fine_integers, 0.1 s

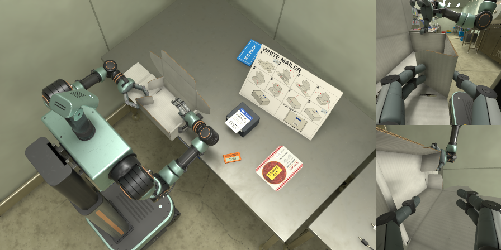R 459 9 951, 7 94 -34, 1 34 94, 71, tips 0 -44 145, 12 44 147, -12 44 147. L 377 200 851, 4 -98 -21, -100 -4 -2, 49, tips 0 34 146, 12 -33 147, -12 -32 146. Base. Camera -24 -678 2672, 24 32 -92, 74 -67 -4
45856,903,95104,814,25262,17795,7112,0,-4443,14522,1151,4380,14660,-1152,4377,14666,37739,19961,85098,13868,-13527,11415,4948,0,3382,14552,1152,-3337,14679,-1152,-3216,14621,0,0,0

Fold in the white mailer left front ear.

45771,1006,93976,861,25071,18272,8566,0,-5905,14330,1151,4352,14637,-1152,4359,14645,36067,17538,85034,13868,-13518,11419,4908,0,3314,14546,1151,-3407,14696,-1152,-3216,14610,-1,3,1
